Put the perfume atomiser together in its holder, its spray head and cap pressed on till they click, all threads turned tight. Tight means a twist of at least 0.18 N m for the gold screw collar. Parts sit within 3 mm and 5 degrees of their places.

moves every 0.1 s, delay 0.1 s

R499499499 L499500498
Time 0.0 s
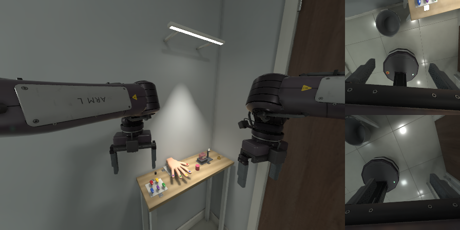C512 R568568328500600500597500523110e595504257 L471567340500600500597500523110e450506264 E487512

B501498503
B504492512
B509485524
B513477535
R501501501 B517471545
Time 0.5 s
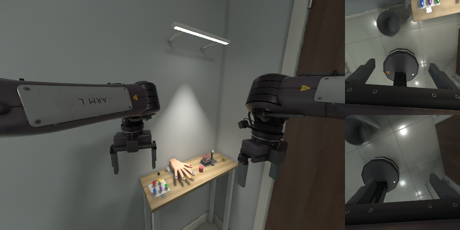C512 R568568329500600500597500523110e595504256 L472566340500600500597500523110e451506265 E487512

B521465554
B524460562
L499499499 B526456569
B529454574
B530453576
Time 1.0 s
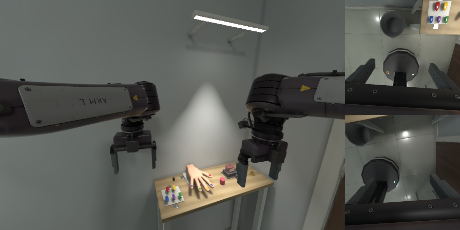C512 R568568328500600500597500523110e593504253 L471567340500600500597500523110e449506264 E487512

B530453576
B530453575
B529454573
B526457568
B523461562
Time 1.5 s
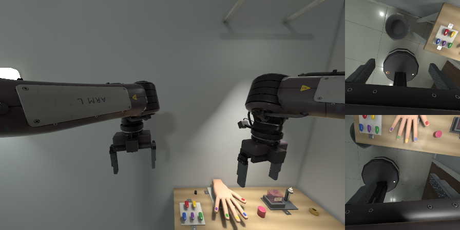C512 R567568328500600500597500523110e593504252 L471567340500600500597500523110e449506264 E487512

B520466554
B517472545
B513478534
B509485523
B504493512
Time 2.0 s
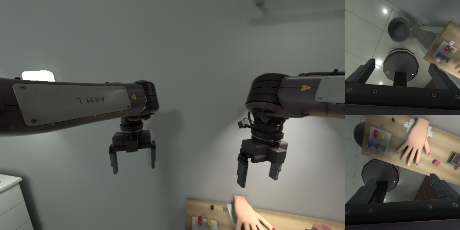C512 R567568328500600500597500523110e594503255 L471567339500600499597500523110e449506263 E487512

hold
hold
hold
hold
hold
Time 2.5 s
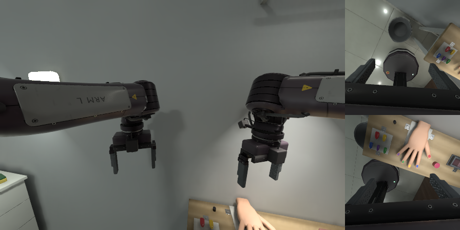C512 R568568328500600500597500523110e595504257 L471566340500600500597500523110e450506264 E487512

hold
hold
hold
R499499498 E497502
E479514
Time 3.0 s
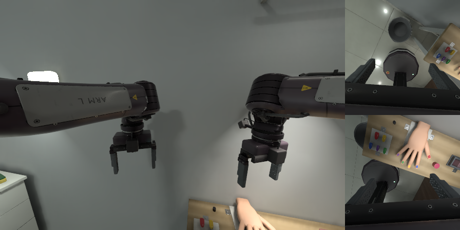C512 R567568328500600500597500523110e595504257 L471566340500600500597500523110e450506264 E487512

E449535
E415559
E390577
E379584
E387579
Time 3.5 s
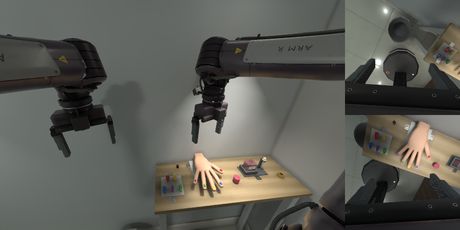C527 R527563345500600500582500557110e579498289 L433561321500600500582500557110e441501243 E465526

E411562
E446537
hold
hold
hold
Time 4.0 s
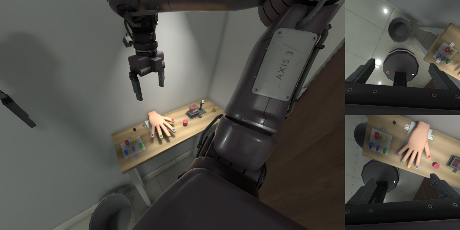C542 R483558348500600500555500583110e551493314 L405556290500600500555500583110e441496221 E444541

hold
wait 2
R510503507500502500460e503501500
R521507517500505500460e508501498
R531511525500506500460e512503498 L501500499
R537513530500506500500e511502496
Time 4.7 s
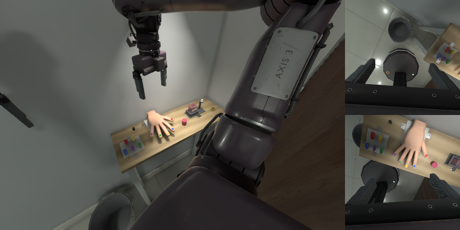C542 R487560351500600499558501582110e553494314 L404556290500600500555500584110e441495220 E443541

R539514532501505500460e510503498
R539513533501505500460e508506502
R539514532501506500461e507507506
R539514533501506499500
R539514533501506499500
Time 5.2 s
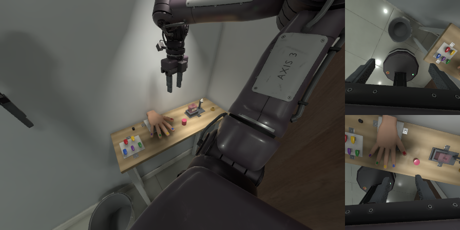C542 R507567369499600499566501575044e560496313 L404556290500600500555500584110e441496220 E443541

R539514532500506500500
R539514532500505500500
R539514532501505499500
R539513533501506499500
R538514533501506500500
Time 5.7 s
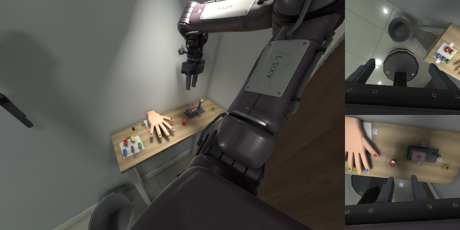C542 R528576388499600499574501567034e561501319 L404556290500600500555500584110e441496220 E443541

R537517532501506500500
R536521529501505499500
R529531524500505499500
R521538517500506500500e501521519
R511533509501506500500
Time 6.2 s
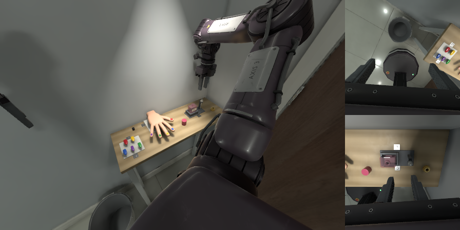C542 R548588405500600499581501559034e560509329 L404556290500600500555500584110e440495220 E443541

R504522502501505500500
R501511499501503500500
R500504498
hold
hold
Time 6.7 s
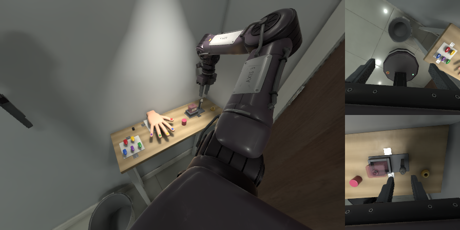C542 R551599408500600500585500553034e562514332 L404556289500600500555500584110e440495220 E443541

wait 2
R500499498
R500498497
hold
R501498497
hold
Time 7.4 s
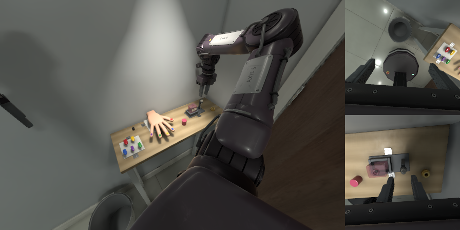C542 R551599407500600500585500553034e563514332 L404556290500600500555500584110e441495220 E443541

hold
R500505500
R500512502
R500517501
R500518500
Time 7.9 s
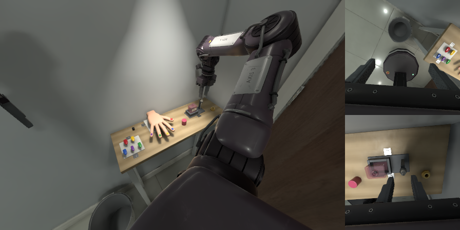C542 R551602408500600500585500553034e563516333 L404556290500600500555500584110e441495220 E443541

R500515499
R500511498500500500475
R501507498
hold
R500500498
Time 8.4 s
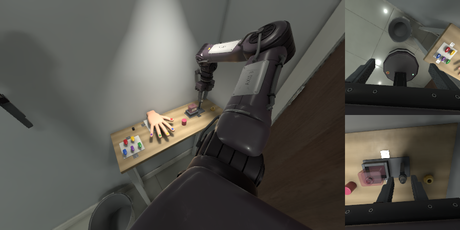C542 R551609408500600500585500553034e564519335 L404556289500600500555500584110e441495220 E443541

hold
hold
R501499498
hold
R500499498500500500497
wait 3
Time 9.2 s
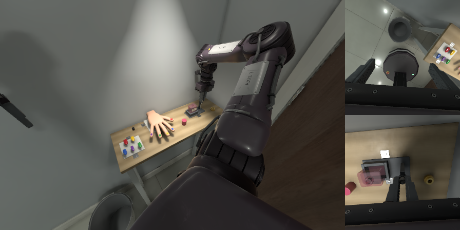C542 R551610408500600499585500553011e564520335 L404556290500600500555500584110e441495220 E443541

R501485499
R501471499
R500460498
R497458496
R488469491
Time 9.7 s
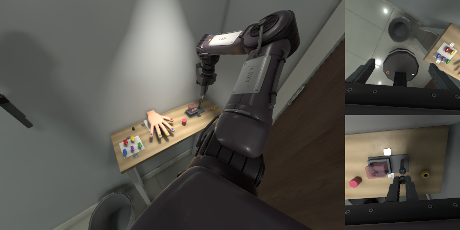C542 R551597408500600500585500553011e562515333 L404556289500600500555500584110e440495220 E443541

R478483484
R473493480e501492492
R472497481
R478498485
R486499489
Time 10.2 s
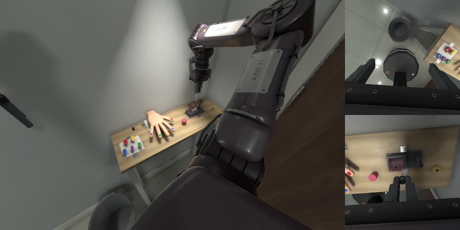C542 R538590400500600500585500553011e562509328 L404556290500600500555500584110e441495220 E443541

R493500493
Re496497500
R499499498
hold
hold
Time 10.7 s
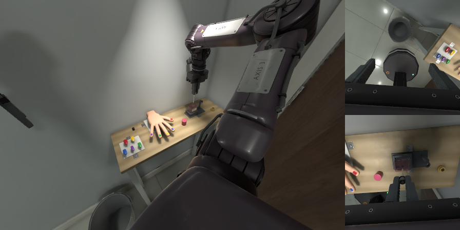C542 R535591398500600499585501553011e562508327 L404556290500600500555500584110e441495220 E443541

hold
R501502499
R501506499501500500500
R501512499
R500517499
R500521499
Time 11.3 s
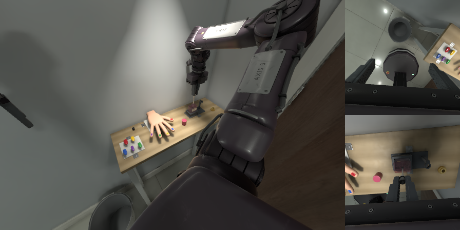C542 R535594398500600500585500553011e563509328 L404556290500600500555500584110e441496220 E443541

R500522498
R500520498
R500517499
R501514498
R501510498
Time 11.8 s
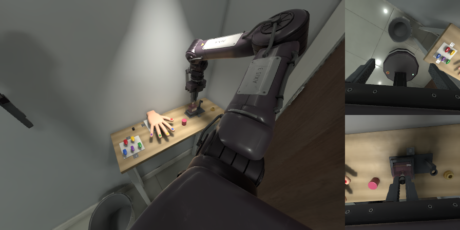C542 R535605399500600500585500553011e565515331 L404556290500600500555500584110e441495220 E443541

R500506499
R500503499
hold
hold
R501499498
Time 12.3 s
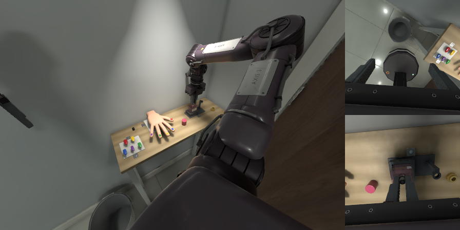C542 R535609399500600500585500553011e566517332 L404556290500600500555500584110e441495220 E443541

hold
R500499498500500500517
hold
hold
hold
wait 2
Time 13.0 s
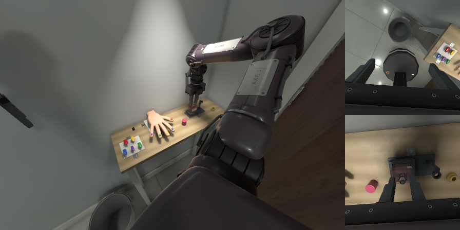C542 R535609398500600500585500553028e566517332 L404556290500600500555500584110e441495220 E443541

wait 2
R501487499
R503476499500500500522
R517475503
R532482507
R542490510e498495497
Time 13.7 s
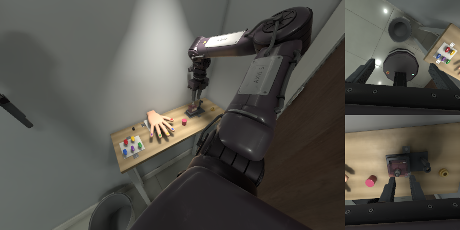C542 R540601400500600500585500553028e566514330 L404556290500600500555500584110e441495220 E443541

R547497511
R548500511
R546502511
R543510510
R537522508
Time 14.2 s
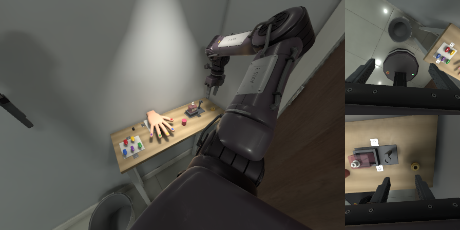C542 R565600407499600500585501553050e566514330 L404556290500600500555500584110e440496220 E443541

R523534504
R509540501
R502532499
R500520499
R500509498
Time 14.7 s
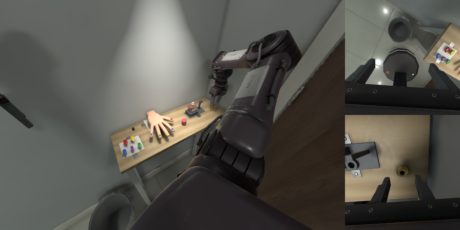C542 R573618409500600500585501553050e569524334 L404556289500600500555500584110e440496219 E443541

R500504498
hold
hold
hold
hold
R500507498
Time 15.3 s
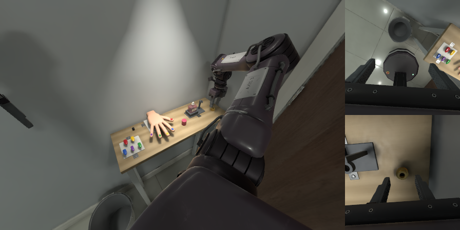C542 R573620409500600500585500553050e570525335 L404556289500600500555500584110e440496220 E443541

R500515498
R500519498
R500517499500500500475
R500511498
R500505498
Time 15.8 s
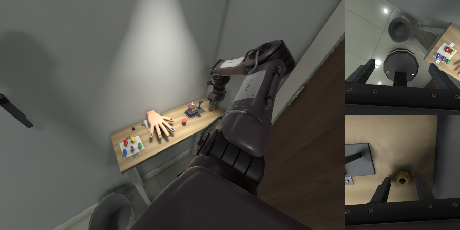C542 R573628409500600500585500553050e570529336 L404556290500600500555500584110e440496220 E443541

hold
hold
hold
hold
hold
R500499498501500500494
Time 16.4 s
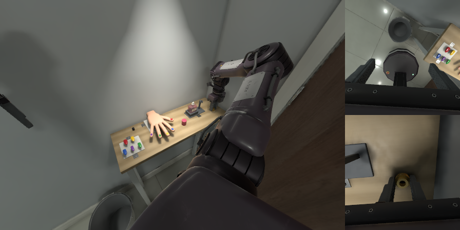C542 R573629409500600500585500553029e571530337 L404556289500600500555500584110e440496220 E443541

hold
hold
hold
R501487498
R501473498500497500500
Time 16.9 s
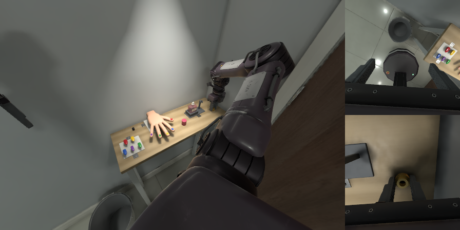C542 R573629409500600500585500553029e571530336 L404556289500600500555500584110e440496220 E443541

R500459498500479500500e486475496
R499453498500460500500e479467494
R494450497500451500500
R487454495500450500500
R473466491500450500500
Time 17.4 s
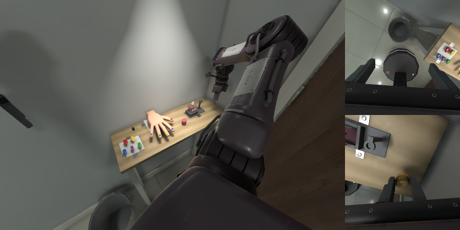C542 R572608409500600500549500587029e564515332 L404556289500600500555500584110e440495220 E443541

R461479488500450500500
R454490486500450500500
R452497485500450500500e485487494
R453500486500450500500e495496498
R457499487500450500500e503503502
